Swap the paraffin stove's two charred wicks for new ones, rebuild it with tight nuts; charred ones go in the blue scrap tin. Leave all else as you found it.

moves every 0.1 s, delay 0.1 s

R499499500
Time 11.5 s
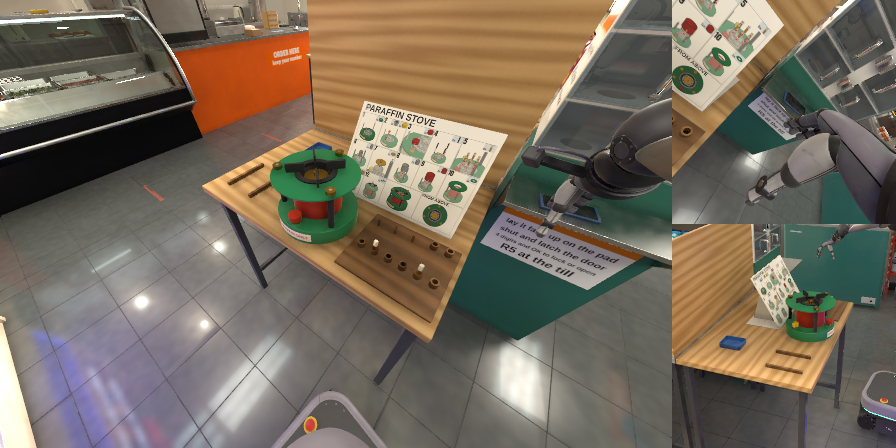C546 R593566317500600500571500570081t513490603i518589604m503590605r489590602e561514227 E546546

E492501
E470504
E438508
E404513
E375516
E356519
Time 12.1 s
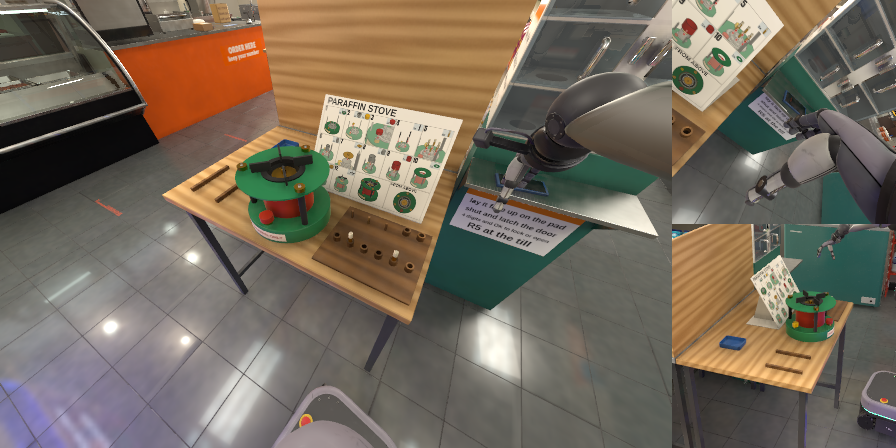C548 R573565334500600500556500583081t513490603i518589604m503590605r489590602e560514239 E534548

E348520
E353520
E370517
E398513
E434509
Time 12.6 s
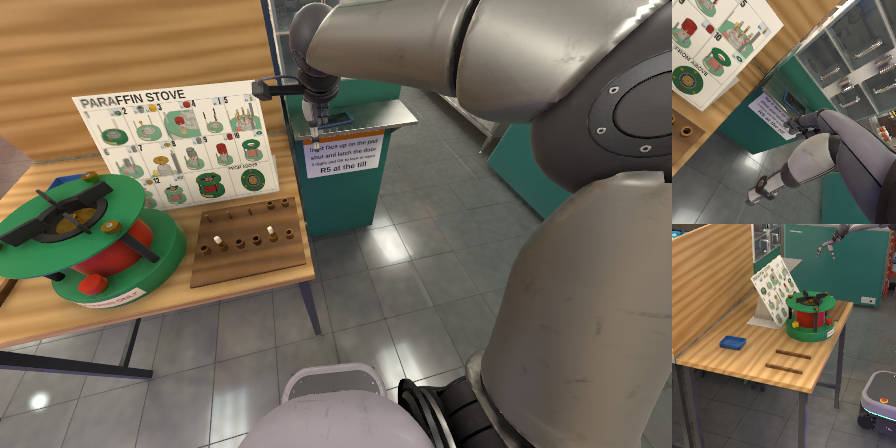C553 R481563357500600500485500599081t513490603i518589604m503590605r489590602e536512278 E491553

hold
hold
hold
hold
hold
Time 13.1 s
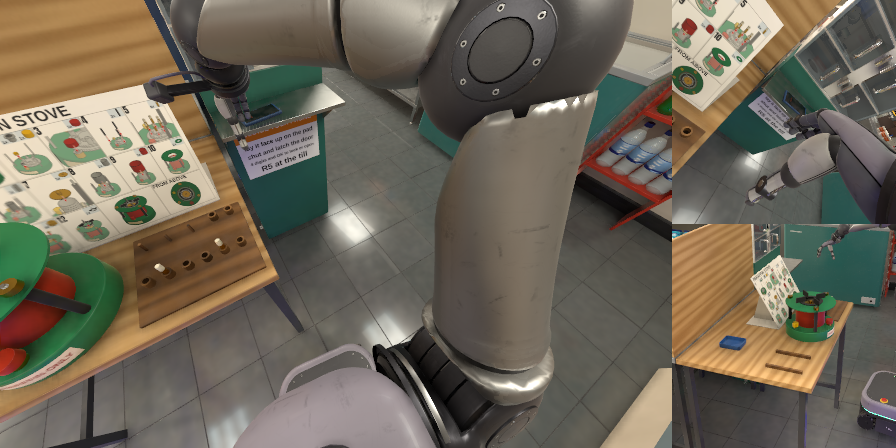C555 R453562350500600500463500593081t513490603i518589604m503590605r489590602e524511286 E478555

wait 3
Ri501500500r500489501
Rm501500500r500467495
Ri502500500m502500500r501449473
Rr502458459
Rr502480461
hold
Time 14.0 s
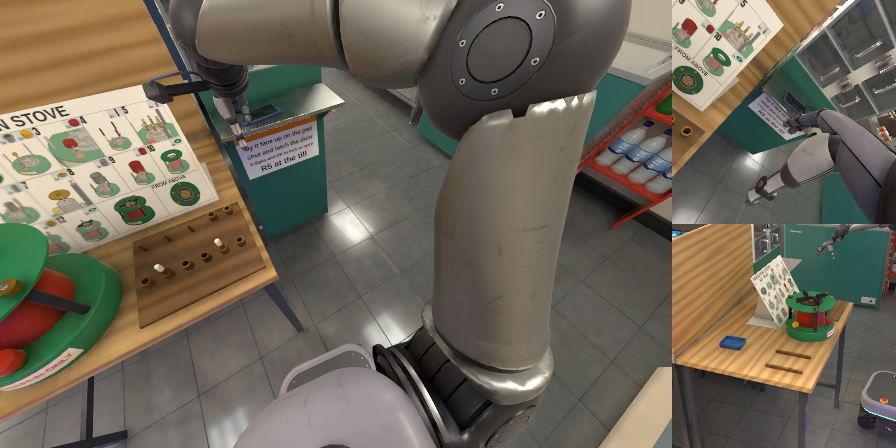C555 R453562350500600500463500593081t513490603i520589604m505590605r491538578e524511286 E478555

hold
hold
R500497499r500500499e500497500
R500489499e500490500
R500480499e500481500
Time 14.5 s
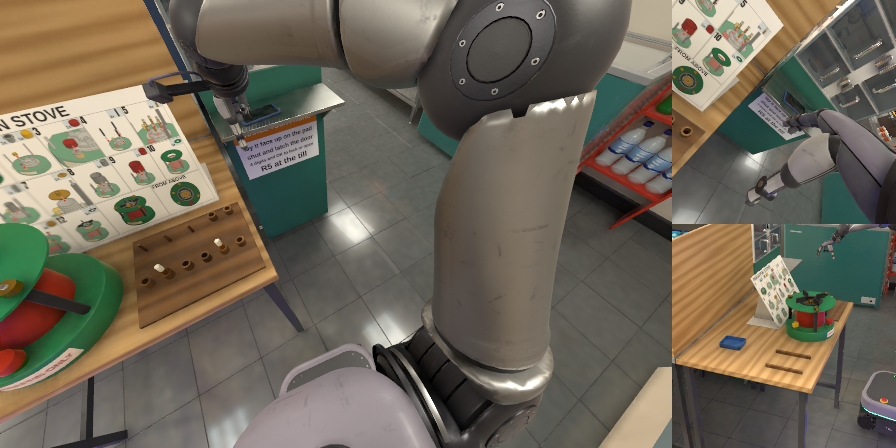C555 R453562350500600500463500593081t513489603i520589604m505590605r492534556e524511286 E478555

R499470499e500475500
R499466499e500472500
R499467499e500471500
R500470499e500471500
R500475499e500471500
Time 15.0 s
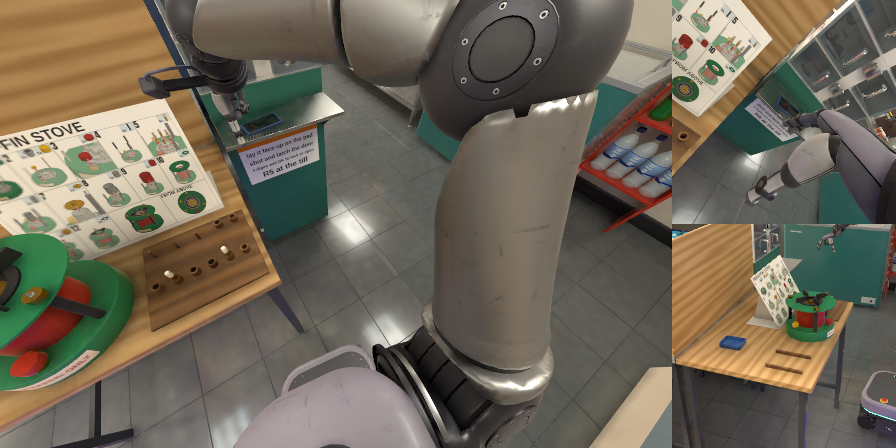C555 R453561350500600500463500593081t513489603i520589604m505590605r492534556e524512286 E478555

R500483499e500477500
hold
hold
hold
hold
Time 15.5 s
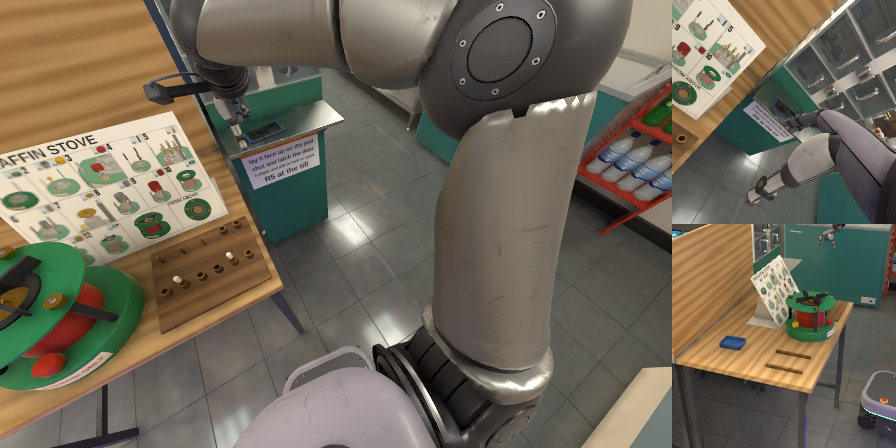C555 R453563350500600500463500593081t513489603i520589604m505590605r492534556e524511286 E478555

B500501500
B500505502
B499512504
B498521506
B497529508
R497499498 B497536510
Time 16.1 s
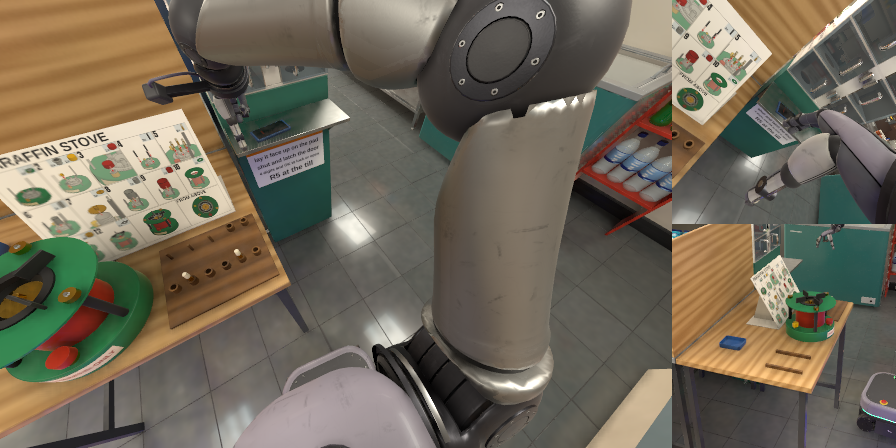C555 R453562350500600500463500593081t513489603i520589604m505590605r492534556e525511286 E478555

B496542512
B496548514
B495554516
B495560518
B494564519
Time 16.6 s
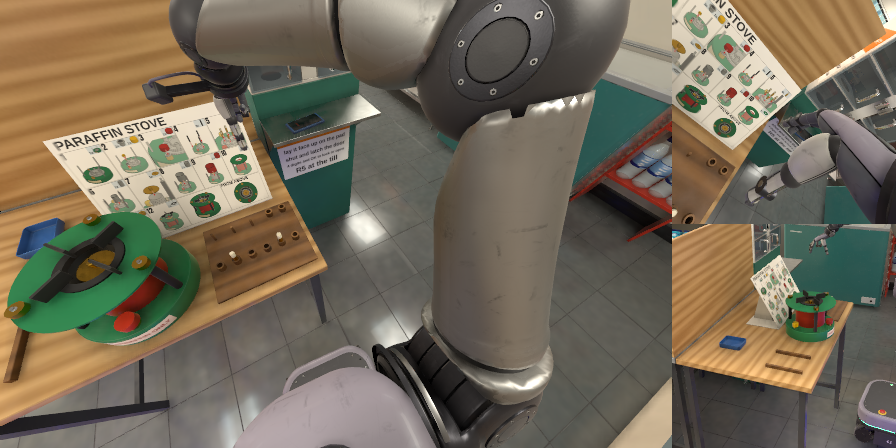C555 R453562350500600500463500593081t513489603i520589604m505590605r492534556e524511286 E478555

B494568520
B493570521
B493573522
B492574522
B493575522
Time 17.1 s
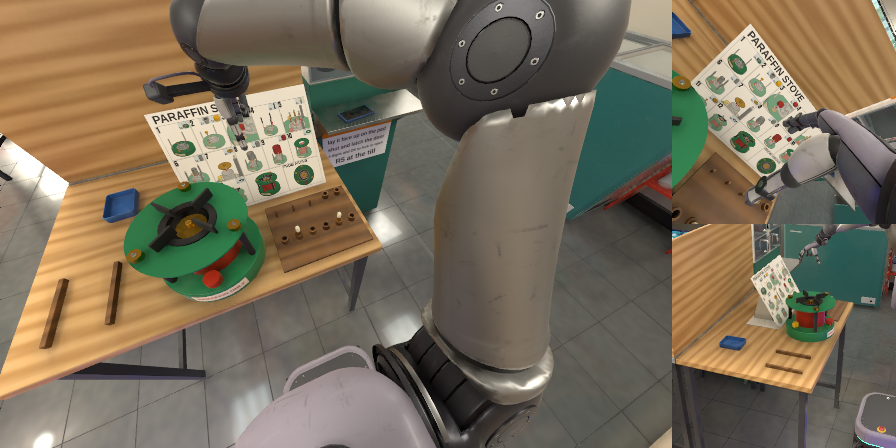C555 R453562350500600500463500593081t513489603i520589604m505590605r492534556e528511287 E478555

B493575522
B493574522
B493572521
B493569521
B494566520
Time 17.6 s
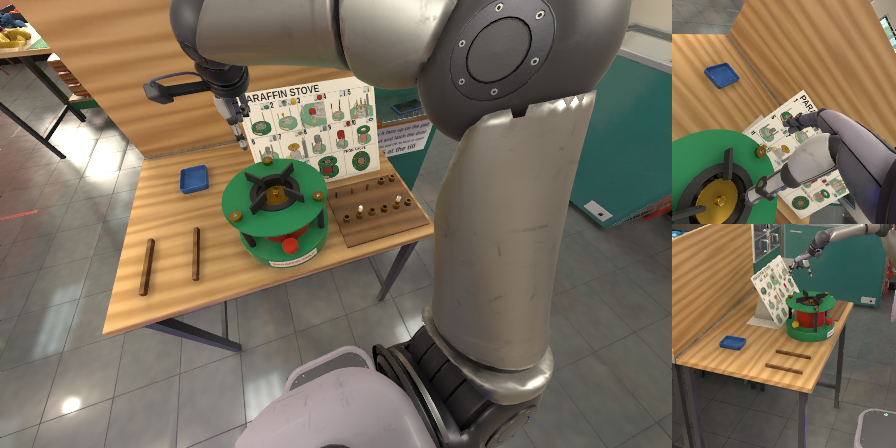C555 R453563350500600500463500593081t513489603i520589604m505590605r492534556e525511286 E478555

B494562518
B495557516
B495551515
B496545514
B497539512
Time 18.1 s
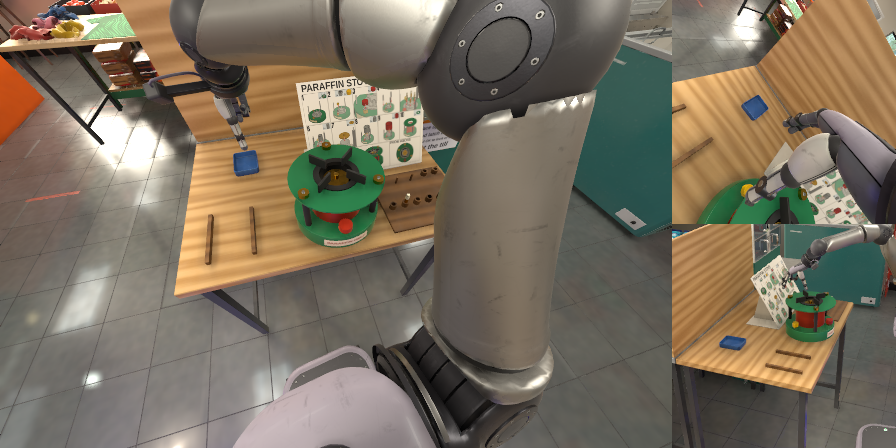C555 R453562350500600500463500593081t513489603i520589604m505590605r492534556e527511287 E478555

B497532509
B498525507
B499517505
B499509503
hold
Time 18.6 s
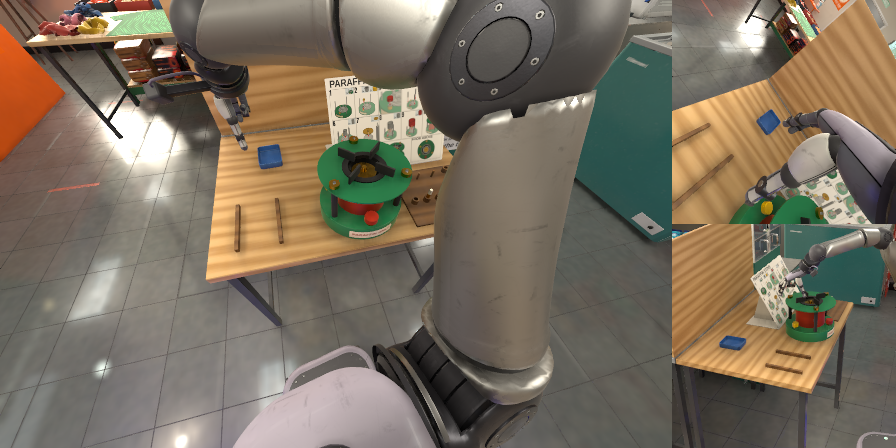C555 R453562350500600500463500593081t513489603i520589604m505590605r492534556e525511286 E478555

hold
hold
hold
hold
hold
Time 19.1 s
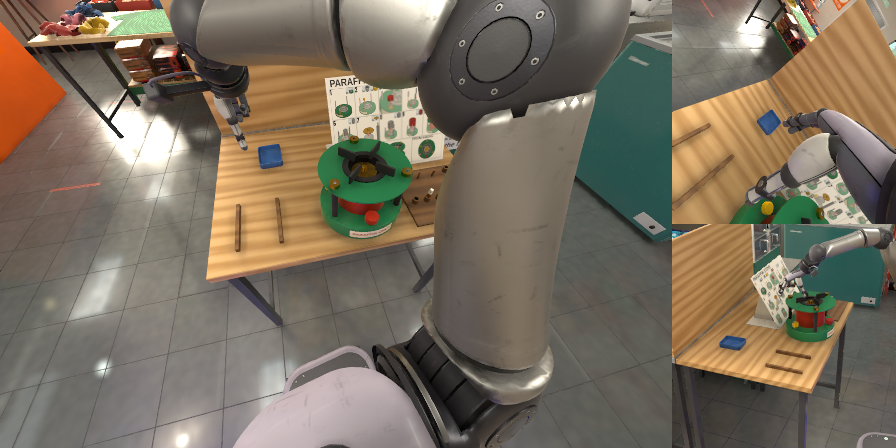C555 R453562350500600500463500593081t513489603i520589604m505590605r492534556e524511286 E478555

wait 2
R501499500500499500500
R505498502499497499500
R511496505498493499500
R520495509496489499500e526509519
R530494514495485499500e537515525
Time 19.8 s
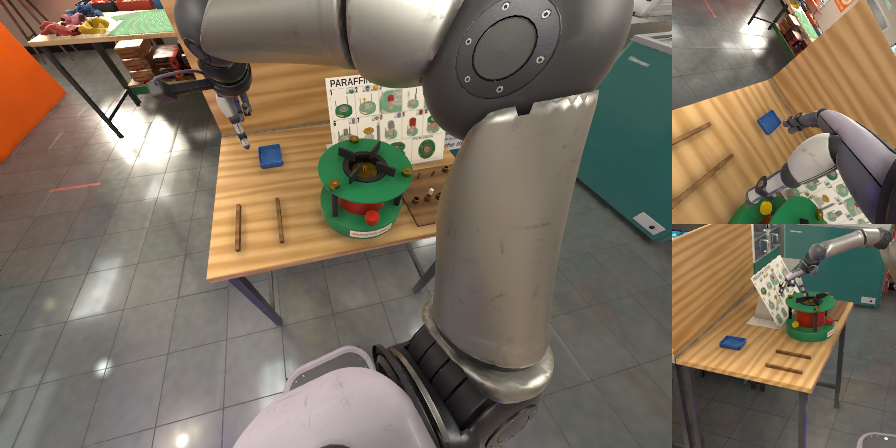C555 R454562350500600499461501592081t513489603i520589604m505590605r492534556e526511287 E478555

R541494520495482499500e546521530
R552494526496479499500e553527530
R563496530497478500500e558533529
R574500532499477501500e562539525
R583504533500478502500e563543519
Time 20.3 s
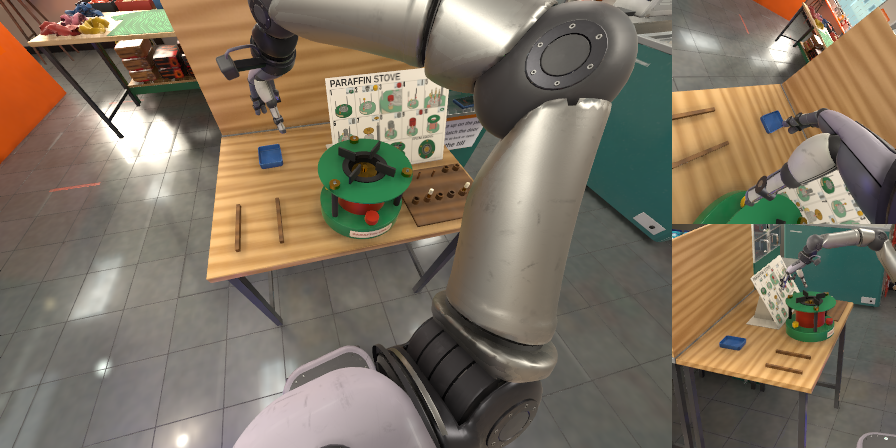C555 R470560358503600494439507579081t513489603i520589604m505590605r492534556e543519297 E478555

R588509531502480502500e561546513
R590514528503482502500e557545506
R586517523504485502500e551543501
R579518517504488502500e544538496
R567516511504491501500e535532494
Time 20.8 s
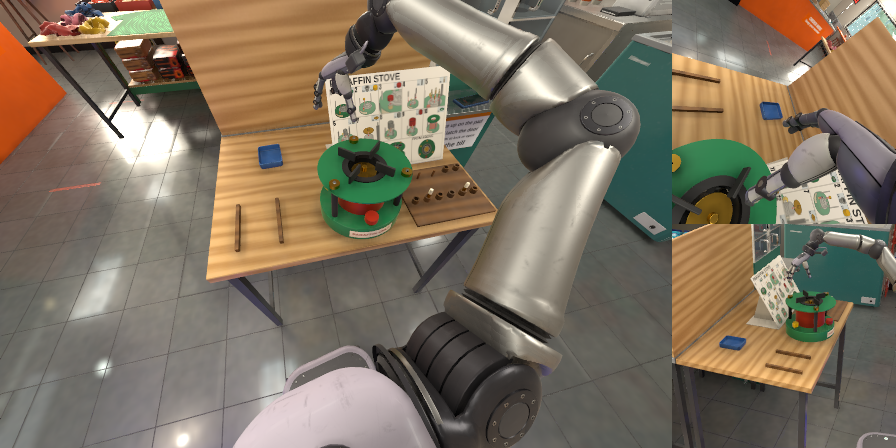C555 R500563369501600495421504562081t513489603i520589604m505590605r492534556e567536302 E478555

R551513507503493500500e525524494
R532509503
hold
hold
R501499499
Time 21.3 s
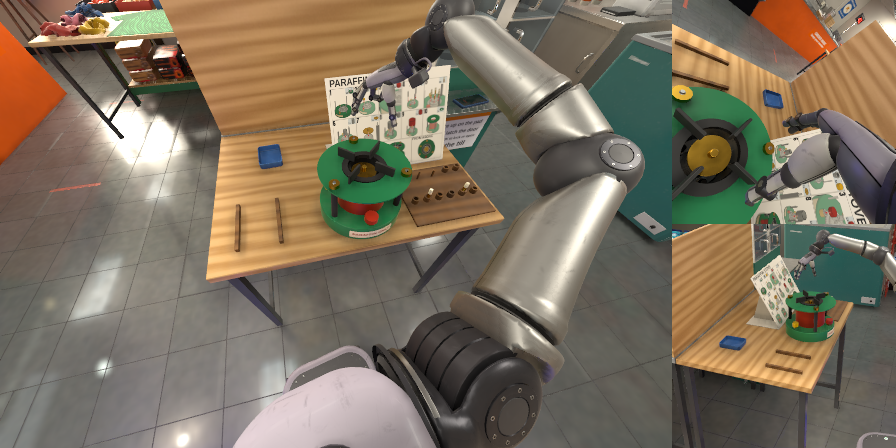C555 R523569374500600500415500553081t513489603i520589604m505590605r492534556e576546301 E478555

hold
R500499499
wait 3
R498498499
R498498498
hold
hold
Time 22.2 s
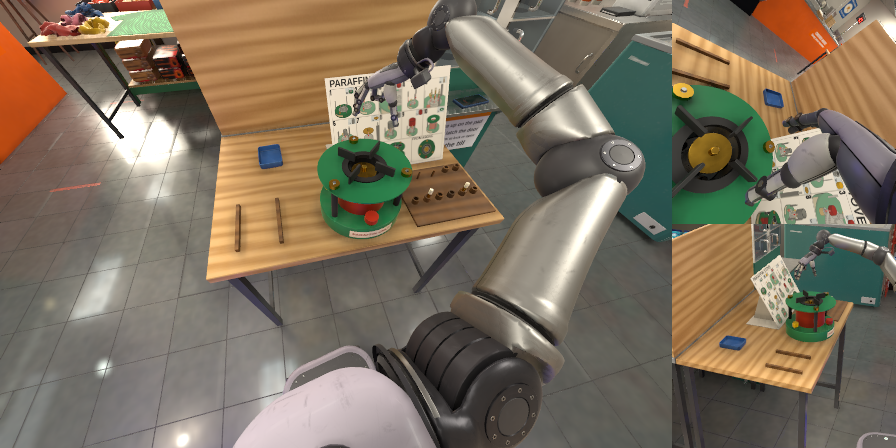C555 R523569374500600500415500553081t513489603i520589604m505590605r492534556e576546301 E478555

hold
R501510499t500502501i500497501m500498500
R503521499t500510501i500487501m500490500
R504533499t500511501i500486501m500488500
R505538499500500501500t500513500i500489500m500488500
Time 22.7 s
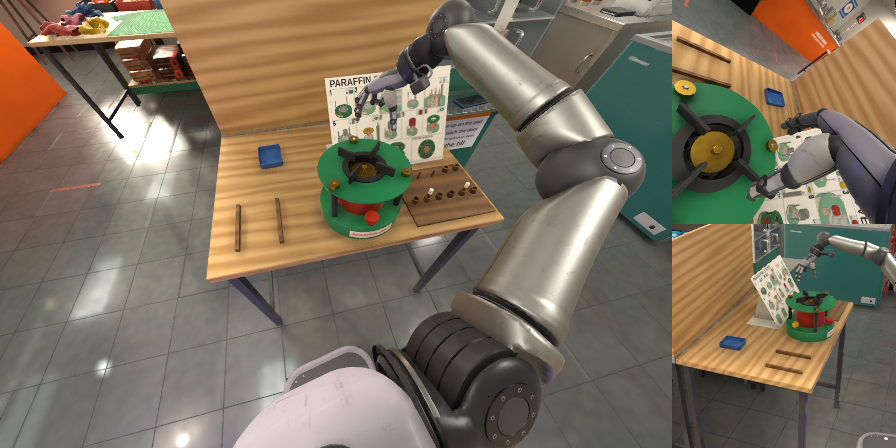C555 R524572374500600500415500552073t513496605i520580606m505583605r492534556e577547300 E478555

R503535499t500512500i500490500m500488500
R502527498t500513500i500489500m500488500
R500516499t500514500i500489500m500488500
Rt500512500i500490500m500488500
Rt501512498i500493499m500494499r500500499
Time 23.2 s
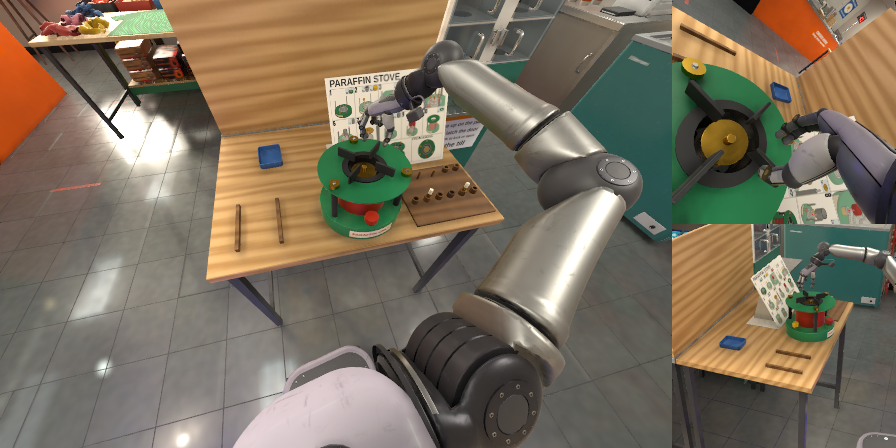C555 R525584374499600500415500553036t513515605i520563606m505564605r492534556e581551299 E478555

Rt499500500i500496500m500497500r499500500
Rt500505499i500495499m500496499
Rt502524491i498486496m500486495r500500498
R499501499t501506499i500497499m500497499r501500500
R500511498501500499500t500493502i501505501m500503502
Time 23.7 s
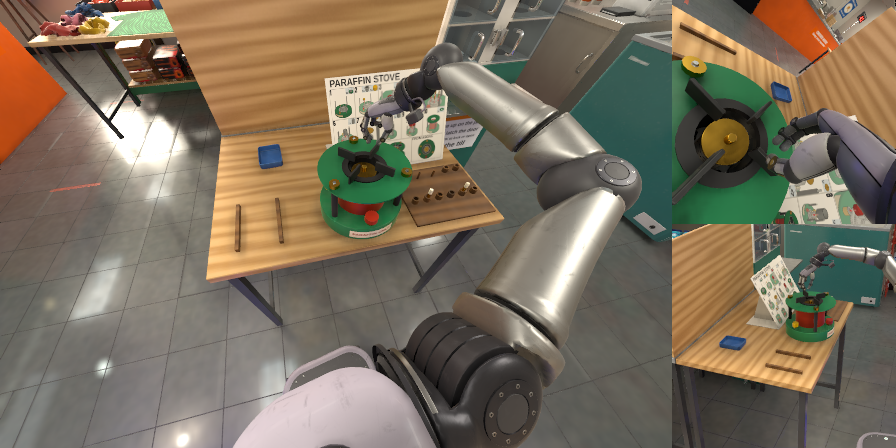C555 R525584374499600500415500553004t514534601i519549603m505551602r491534554e581552299 E478555

R500523498501501499500t499491504i501502502m500501503r500500501
R500528498t499498502
R500526499m500495500
R499517499t500504500i500496500m500495500
Rt500504500i500496500m500495500
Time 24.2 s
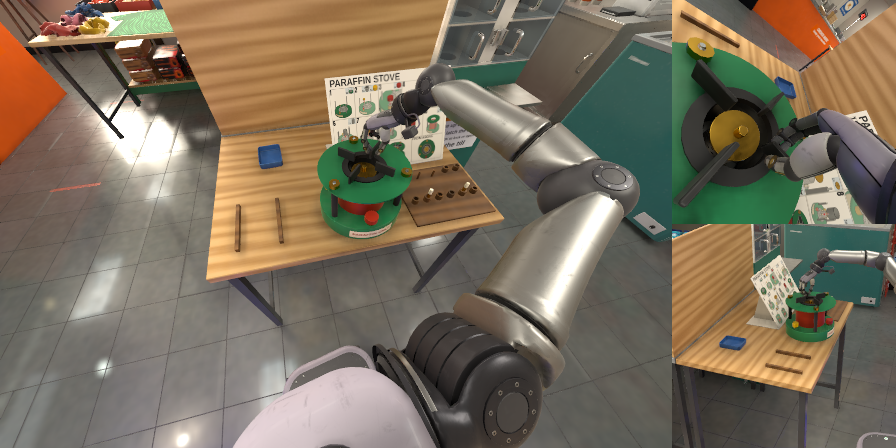C555 R525593373500600500415500553012t513527604i520551605m505551605r492534555e582554299 E478555

Rt500504500i500496500m500495500
Rt500504500i500495500m500495500
Rt500504500i500495500m500500499
Rt501508497i499496498m500495497
Rt504528485i497487493m499486492r500500498
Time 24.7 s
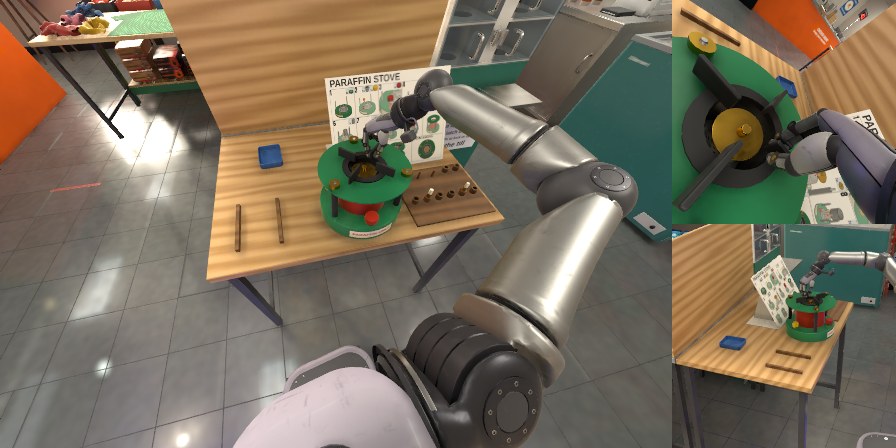C555 R525594373500600501415500553003t513531605i520547606m505547606r492534555e583554299 E478555

Rt507541470i495478487m498478486
Rt508543464i494476485m498476483r500500497
Ri494476485
Rt508542465i494475485r500500498
Rr500500498
R499497499r500500498
R499490499497500501500
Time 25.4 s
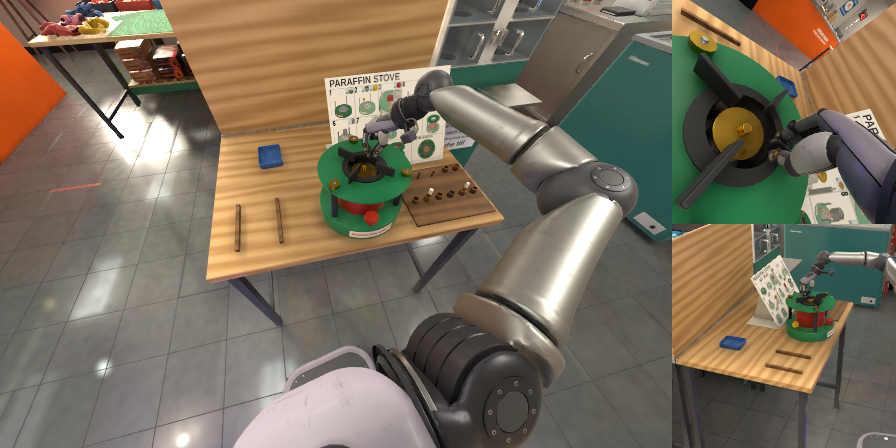C555 R525594373500600501415500553000t513534603i520546605m505546604r492534551e583555298 E478555

R500482499495500503500r500500498
R500477500493500504500
R500477500494500504500
R499483500m498477485r500501499
R499489499
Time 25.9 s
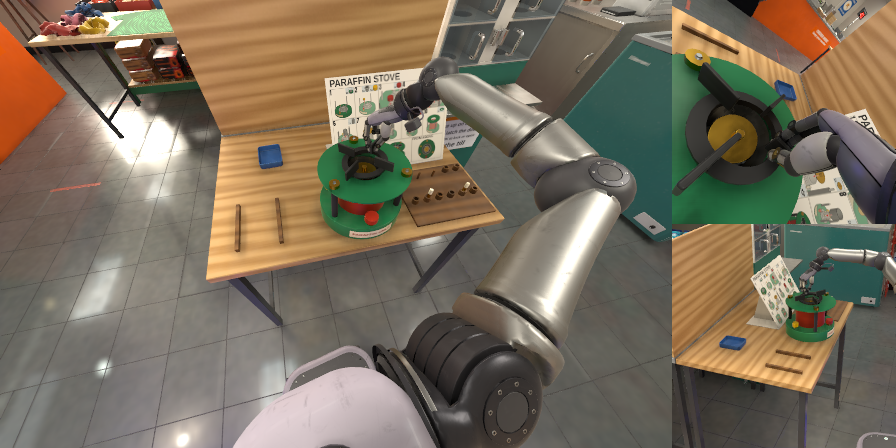C555 R525589373497600495415500553000t514534603i520546605m505545604r492534549e581553299 E478555

hold
R500496499499500500500
Ri494474483r500501499
R499498499
hold
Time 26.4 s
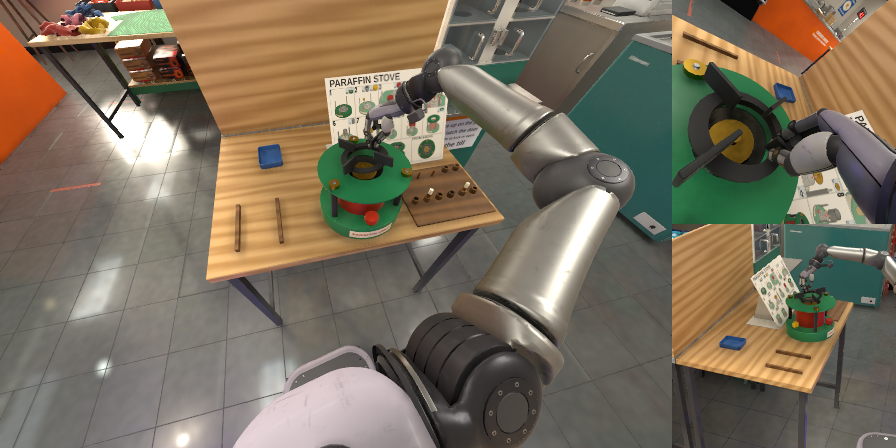C555 R525587373496600493415500553000t514534603i520547605m505545604r492535548e580552300 E478555

R498497498
R496487494500502501500
R491477488500505501500
R480477474501511502500e513500487
R468484461502517503500
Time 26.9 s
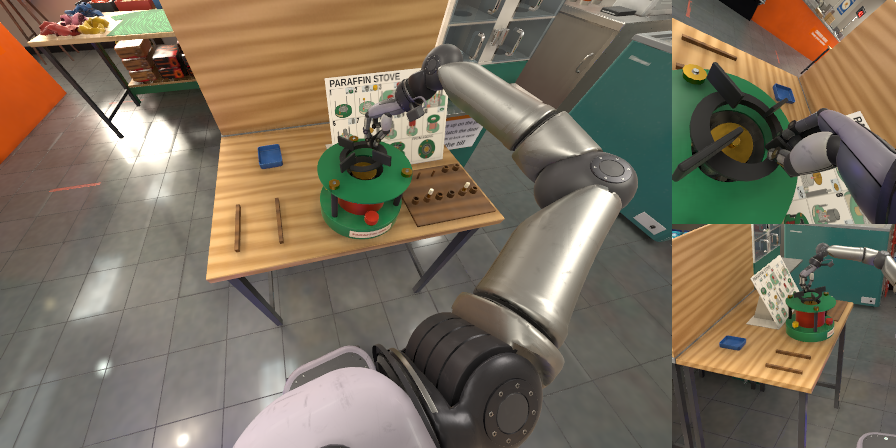C555 R524584372495600493416500555000t515534603i520547605m505544604r492536547e580551299 E478555

R459493451502522504500t505542466i494473483m498479486
R455498446502524504500
R453501444502525504500
R453502444502526505500
R452502444503526505500e495487500
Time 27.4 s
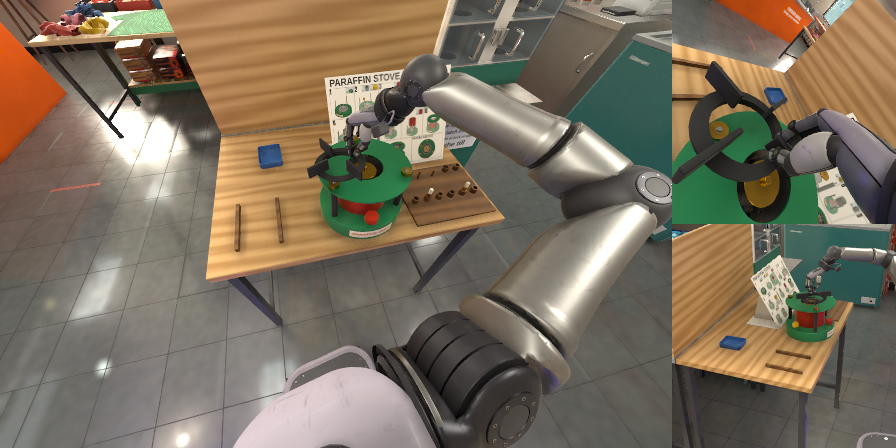C555 R510581356491600498434496575000t515534603i520547605m505544604r492536547e586551293 E478555

R453505444502525505500
R456515448502523505500
R462528454502521504500
R472546467501515503500
R483560479501510503500
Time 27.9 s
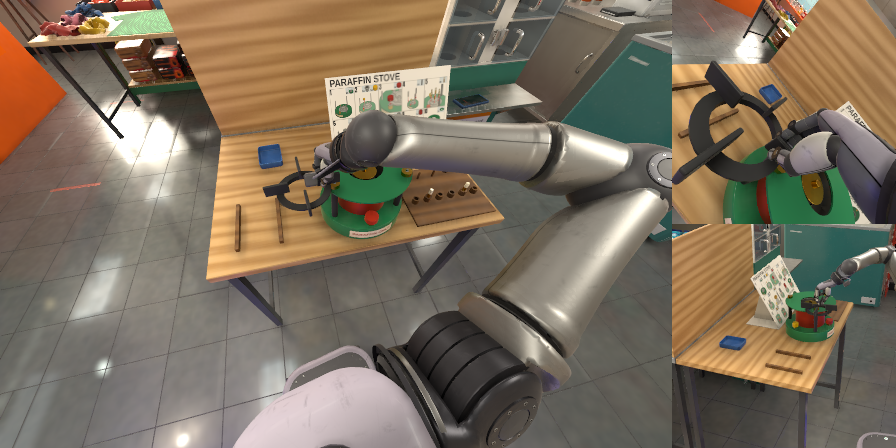C555 R494584337487599505460490591000t515534603i520547605m505544604r492536547e581544295 E478555

R491570489500505502500
R495573493500503502500e482519523
R497574495e481527525
R498572496t504541467
R499562498
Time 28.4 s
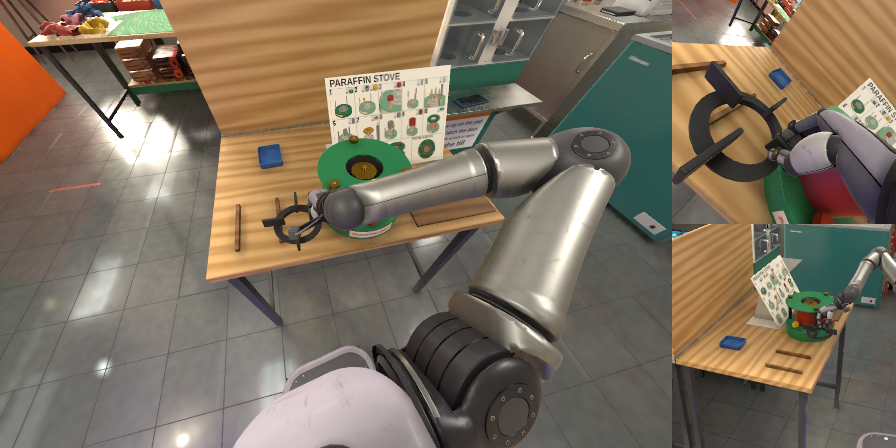C555 R488612330485599507471489595000t515534603i520547605m505544604r492536547e573546304 E478555

R500551498
R500537499
R499527499500500500500t502535477i495479488m498484490
R499516499t500513495i498492497m499494497
R500508499t500499500i500501500m500501500
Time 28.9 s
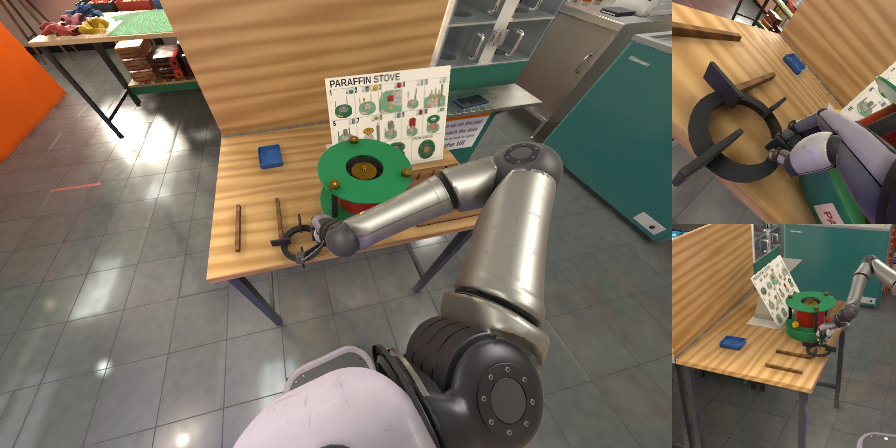C555 R488632330485599507471489595000t514534603i520547605m505545604r492536547e567556310 E478555

Rt500498500i500502500m500502500
Rt500498500i500503500m500503500
Rt500497500i500504500m500503500
R499500499t499490500i500510500m500510500r500499504
Ri500507500
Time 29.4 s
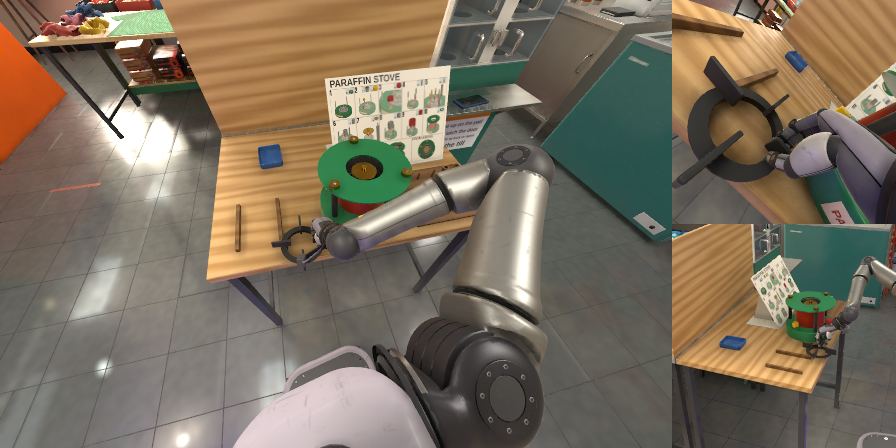C555 R488635330485599507472489595006t514531604i520550605m505548605r492536547e567557311 E478555

Rr500499505
Rt499495501i500501500r500499504
Rt499496501r500499504
Rt499496501
R500501500t499496501
